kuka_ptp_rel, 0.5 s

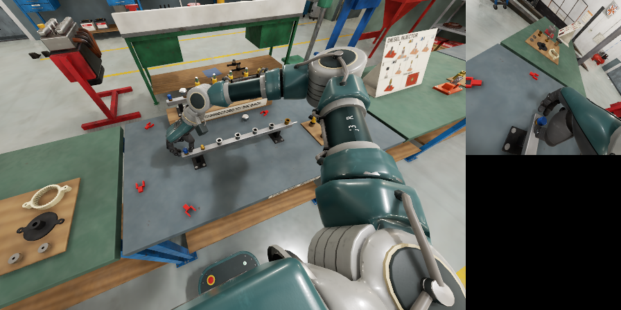R joints 100 36 -112 97 116 -41 -34, 523 4 95, -1 -1 -100, 15 99 -1, 26, tips 15 26 124, 23 67 125, 6 67 125, -10 40 66, -21 39 59. Torso joints 720. Base. Camera 123 -31 553, 55 -22 -80, -37 -93 0

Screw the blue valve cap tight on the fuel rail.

PTP_REL {A1 -7.94, A2 -14.54, A3 10.43, A4 -25.69, A5 11.68, A6 -41.30, A7 -58.04}
GRIP(25.5)
